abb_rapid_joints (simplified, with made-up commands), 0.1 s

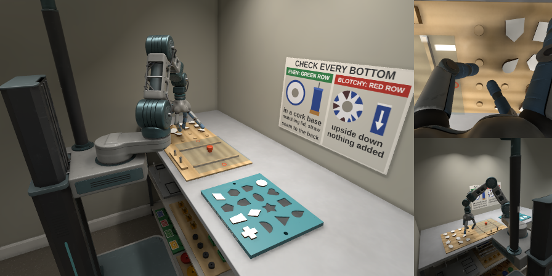R joints 15 -70 22 110 0 49 9, 429 257 88, -1 -1 -100, 70 72 -1, 28, tips 0 -24 158, 123 0 139, 0 23 157, -123 0 139. Torso joints 588. Base. Camera 25 -924 558, 39 83 -40, 90 -43 -1
MoveAbsJ [15.2,-70.1,21.5,109.7,-0.3,49.4,9.2], v10, fine, tool0;
g_MoveTo 27.6;
Set_thumb [0.0,-23.5,157.6];
Set_index [123.4,0.0,138.5];
Set_middle [0.0,23.0,157.4];
Set_ring [-123.5,0.0,138.6];
Set_torso [588.4];
Set_base [0.0,0.0,0.0];

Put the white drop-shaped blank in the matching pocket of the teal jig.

MoveAbsJ [9.2,-67.1,26.8,102.6,0.1,50.9,8.4], v400, fine, tool0;
g_MoveTo 27.3;
Set_thumb [0.0,-23.7,157.1];
Set_index [123.8,0.0,138.2];
Set_middle [0.0,23.0,157.7];
Set_ring [-123.8,0.0,138.3];
